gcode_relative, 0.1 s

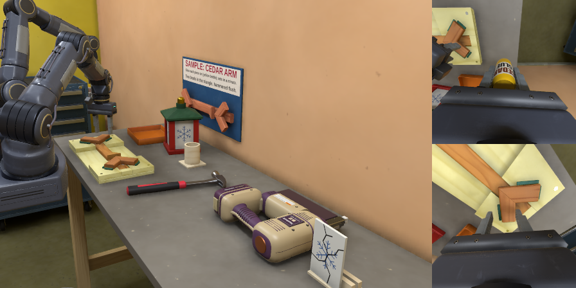R 392 253 937, 0 0 -100, -72 69 0, 50. L 404 435 1060, -1 0 -100, 9 100 0, 40. Base. Camera -36 -1391 1411, 49 82 -31, 86 -51 1

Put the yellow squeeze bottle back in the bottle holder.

T1 G91 G1 X3.8 Y-23.2 Z1.5 A0.0 B0.0 C1.4 S76.0
T2 G91 G1 X10.5 Y-20.0 Z5.6 A0.0 B0.0 C0.0 S36.4
